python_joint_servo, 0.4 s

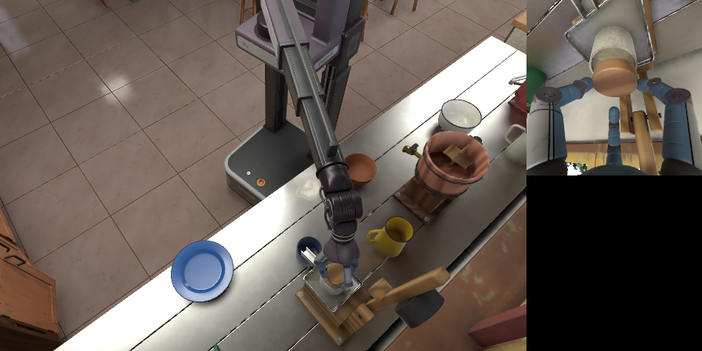R joints -52 195 206 0 -65 -60, 635 742 216, 26 33 -91, -40 89 21, 60, tips 0 -41 147, 35 24 146, -26 15 144. Torso joints 779. Camera 981 781 1186, -39 -36 -84, -67 75 -1
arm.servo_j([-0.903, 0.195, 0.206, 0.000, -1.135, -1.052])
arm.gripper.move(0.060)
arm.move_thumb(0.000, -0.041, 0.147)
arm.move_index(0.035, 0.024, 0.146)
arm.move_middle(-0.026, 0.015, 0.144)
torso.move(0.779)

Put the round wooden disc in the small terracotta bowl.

arm.gripper.move(0.050)
arm.move_thumb(0.000, -0.037, 0.146)
arm.move_index(0.034, 0.017, 0.146)
arm.move_middle(-0.033, 0.019, 0.146)
